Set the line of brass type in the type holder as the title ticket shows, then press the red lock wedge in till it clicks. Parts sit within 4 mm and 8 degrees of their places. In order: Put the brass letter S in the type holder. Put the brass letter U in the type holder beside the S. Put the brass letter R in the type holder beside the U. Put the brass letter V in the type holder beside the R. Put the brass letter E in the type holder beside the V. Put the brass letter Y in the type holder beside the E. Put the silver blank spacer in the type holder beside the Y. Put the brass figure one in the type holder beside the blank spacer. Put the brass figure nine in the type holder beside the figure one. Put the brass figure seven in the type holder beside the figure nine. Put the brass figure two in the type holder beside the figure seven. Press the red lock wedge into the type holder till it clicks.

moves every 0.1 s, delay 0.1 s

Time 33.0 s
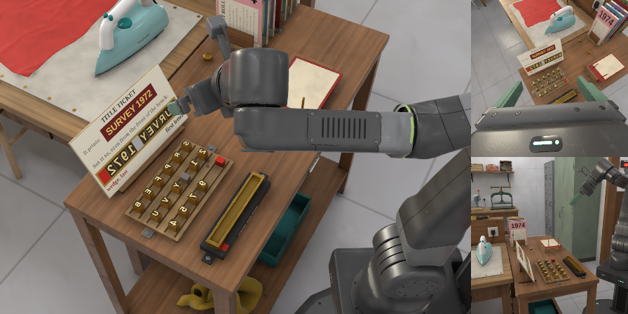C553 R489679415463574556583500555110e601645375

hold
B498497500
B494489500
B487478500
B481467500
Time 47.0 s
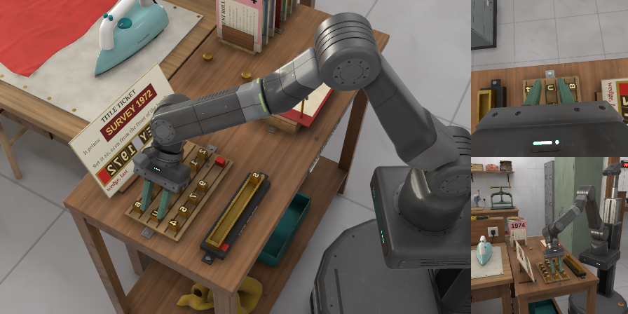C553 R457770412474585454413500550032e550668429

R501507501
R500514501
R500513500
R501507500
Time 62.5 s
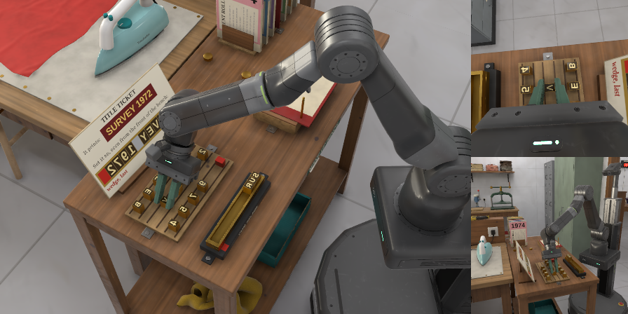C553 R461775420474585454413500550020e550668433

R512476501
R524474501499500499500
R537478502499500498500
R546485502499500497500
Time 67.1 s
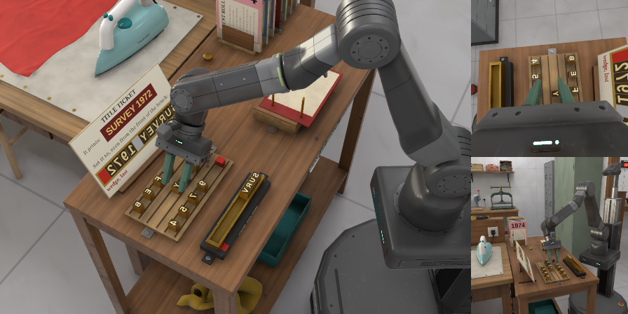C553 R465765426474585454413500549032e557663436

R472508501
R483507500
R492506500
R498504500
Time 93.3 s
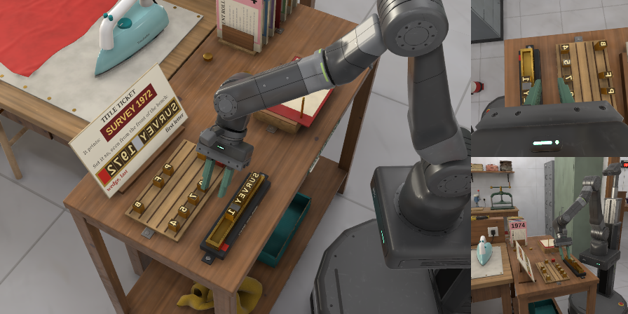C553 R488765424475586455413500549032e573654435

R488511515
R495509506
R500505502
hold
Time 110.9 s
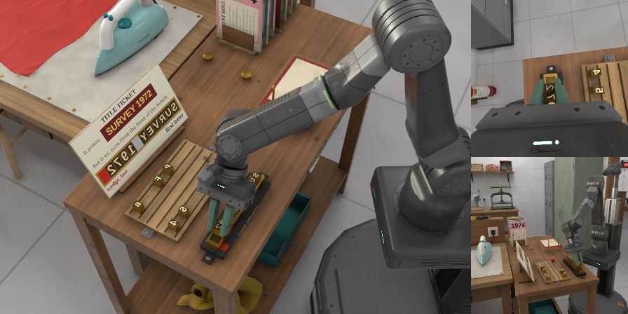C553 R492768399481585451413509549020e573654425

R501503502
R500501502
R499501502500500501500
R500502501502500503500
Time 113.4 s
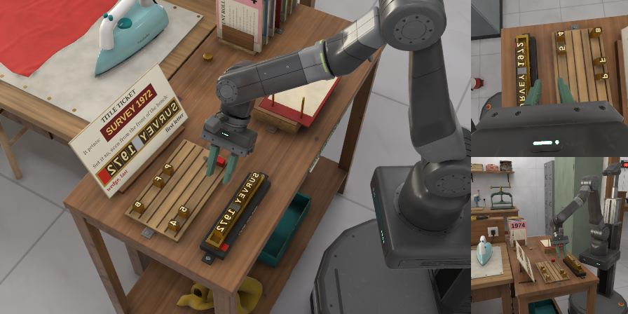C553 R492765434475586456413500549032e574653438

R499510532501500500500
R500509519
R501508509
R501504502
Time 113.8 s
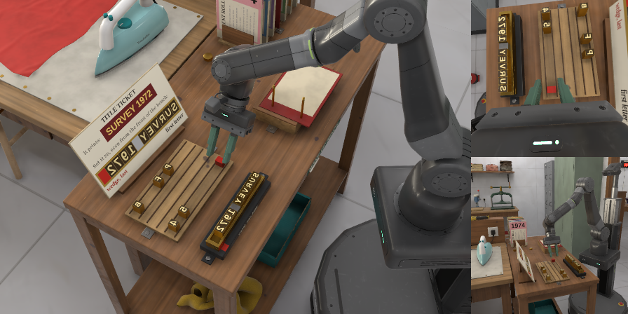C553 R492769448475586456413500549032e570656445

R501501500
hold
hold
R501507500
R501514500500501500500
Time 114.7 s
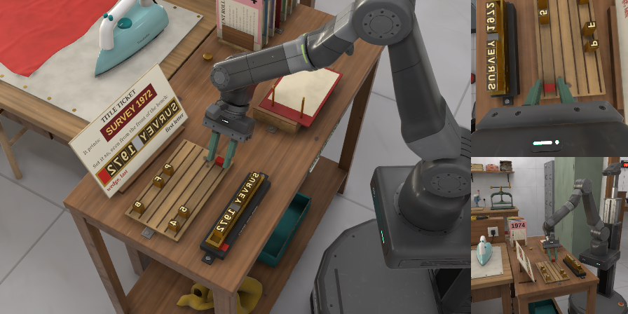C553 R492776449475586456413500550032e566658446

R501499499501500500482
hold
R501499499500500500500
hold
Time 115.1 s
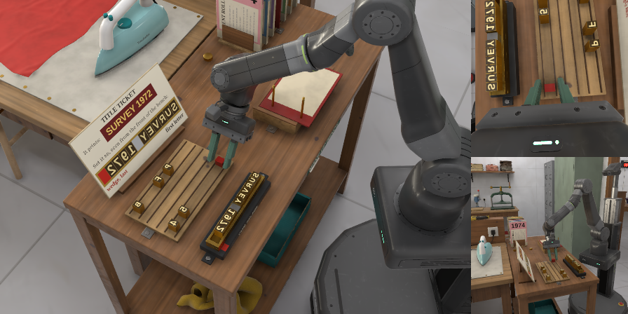C553 R492776449475587457413500550032e566658446

hold
hold
R501498500
R501491500500500500492
R501482498
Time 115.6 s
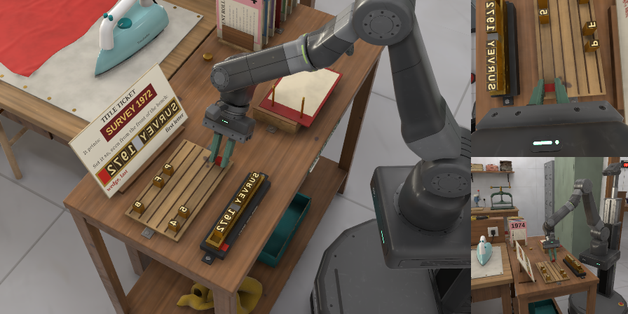C553 R492775449475587457413500550020e566658446

R500477487
R499477475499500499500
R498481462499499498500
R497486454499499498500
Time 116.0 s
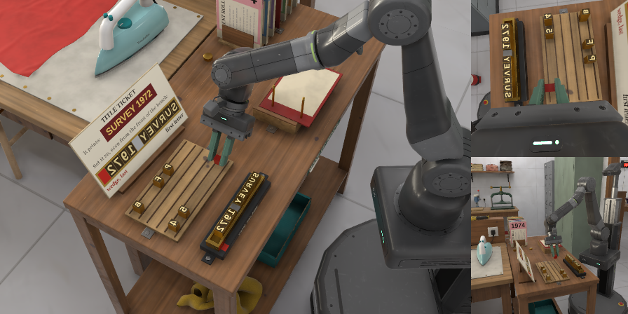C553 R491766442476587456413501550020e571655442

R496491450499500498500
R497494449
R497496449498500499500
R498498449498500498500
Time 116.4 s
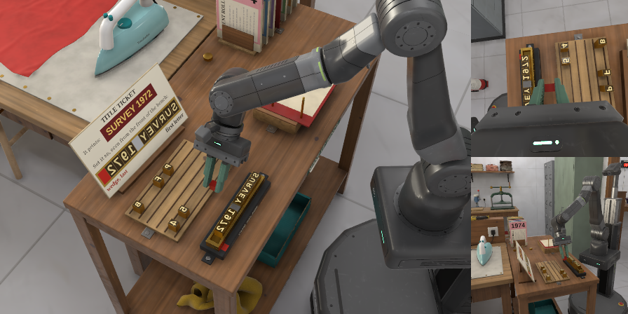C553 R489763420479587456413504550020e574654434

R499501450
R500504452499500499500
R503508462498500499500
R505511475
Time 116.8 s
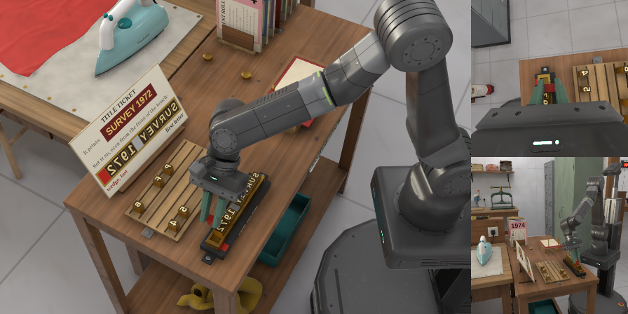C553 R489765398481587454414508550020e573655424

R505509490499500499500
R505506500
hold
R502501501
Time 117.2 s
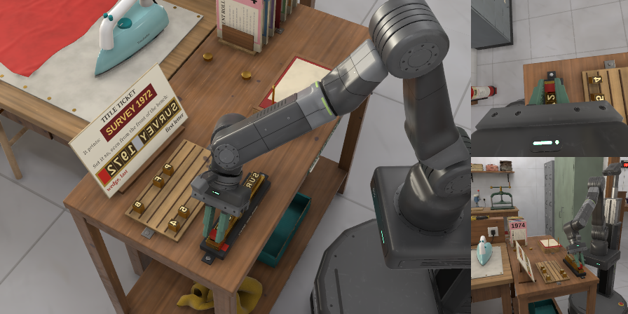C553 R490768395482586453414509550020e571655423

hold
hold
R501500502
R502501502
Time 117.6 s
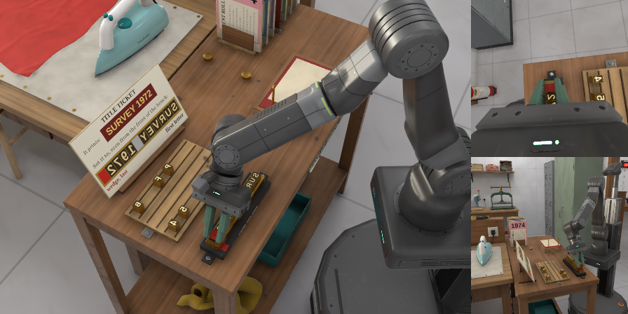C553 R490768395482586453414509549020e571655423

R502502502
R501501501
R499501501
R498500501
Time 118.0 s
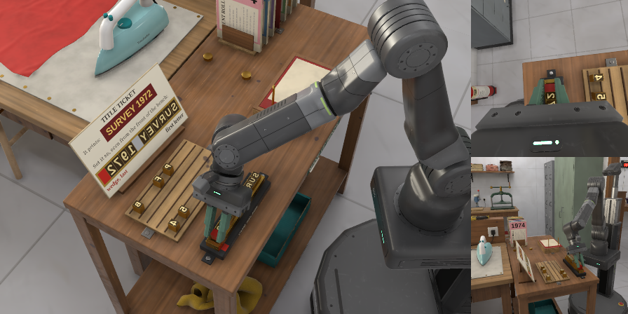C553 R491769396482586453414509550020e571655424

R500501501501500502500
R502503500502500505490
R502504499503500506500
R502504499503500505500
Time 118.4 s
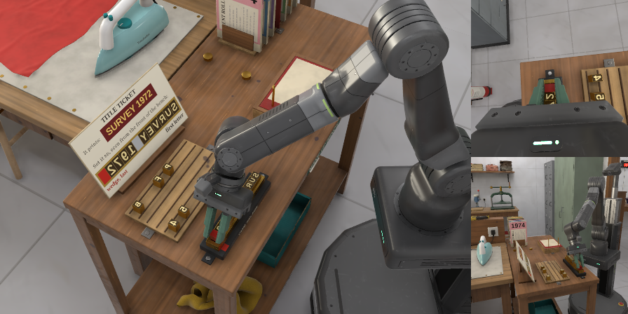C553 R490770396477586455413503550020e572655423

hold
hold
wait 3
R501504500
R501507500
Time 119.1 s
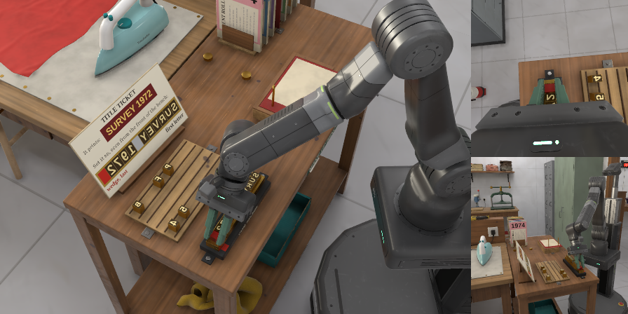C553 R490771396475586456413500550020e572655422

R501510500
R501513500
R501515500
R501515500
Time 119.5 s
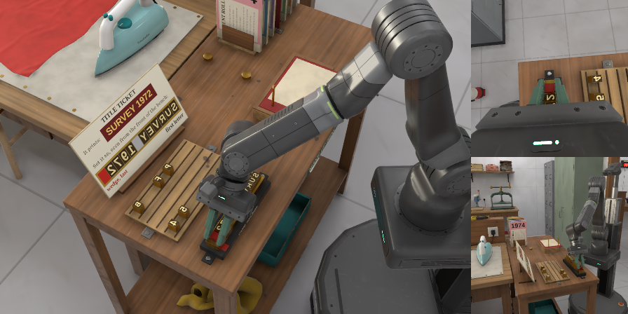C553 R490771396474586456413499550020e572655422

R501516500
R501515500
R501510500
R501505500
R501501500
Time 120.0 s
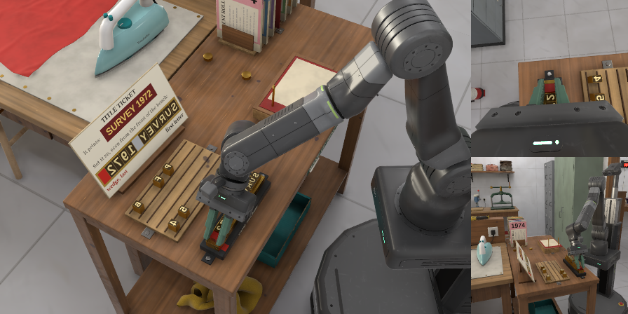C553 R490771396474586455413499550020e572655423

R501498501
R501497501
hold
hold
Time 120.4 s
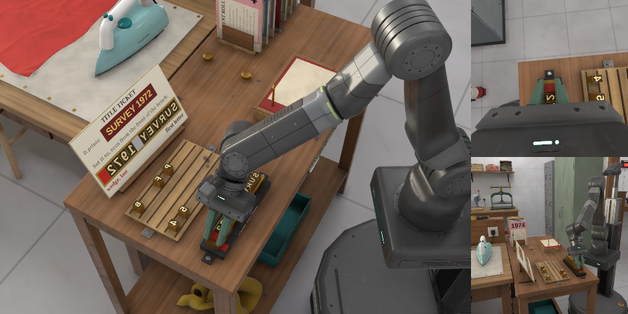C553 R490771396475586456413500550020e572655422

R501498501501500500512
R501499501501500500513
hold
hold
hold
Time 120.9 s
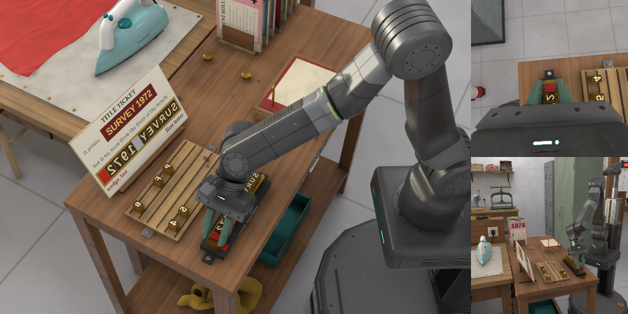C553 R490771396475587457413500550033e572655422

R502499500
R502491500
R502482501500500500537
R504475504
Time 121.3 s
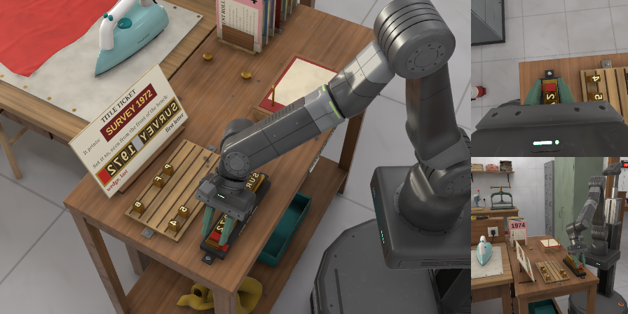C553 R490768396475587457413500550043e573654422

R507473509
R513472519
R518473527
R521476531
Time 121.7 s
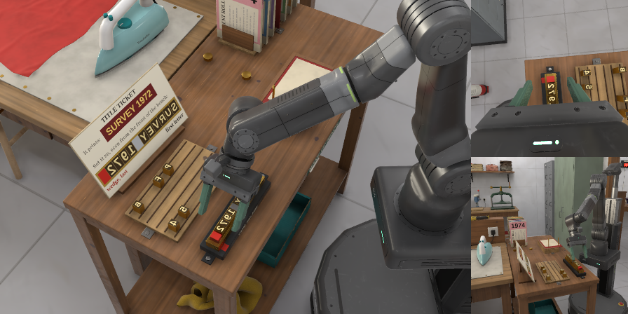C553 R494757402475587457413500550070e582650426

R523480533
R524483534
R523486534
R520489530
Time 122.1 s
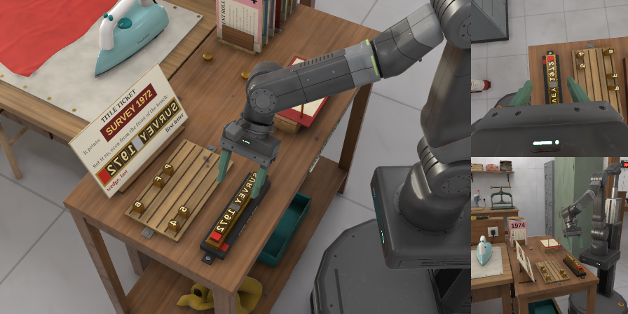C553 R504749416475587457413500550070e595647431

R517492525
R512495517
R508497511
hold
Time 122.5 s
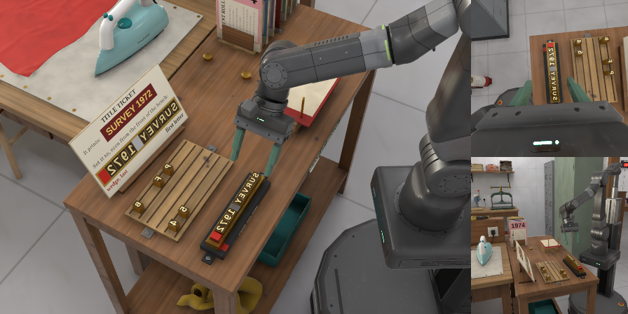C553 R510746426475587457413500550070e602645433

R501499501
hold
hold
hold
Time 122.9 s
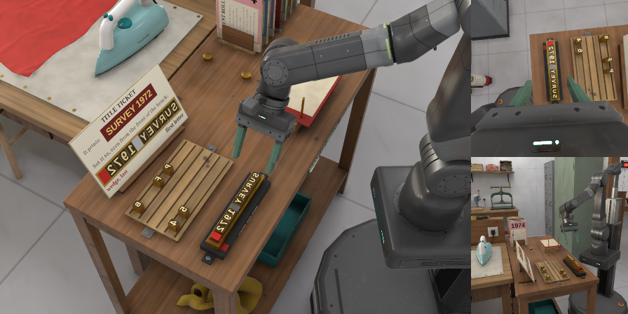C553 R511745426475587457413500550070e603645434

hold
R500500500
hold
hold
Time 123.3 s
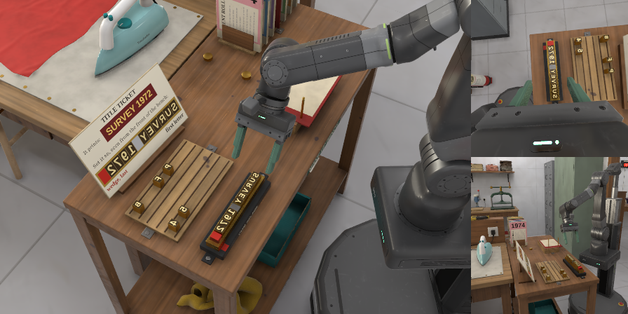C553 R511745426475587457413500550070e603645434

R500500500
hold
hold
R501500500
done
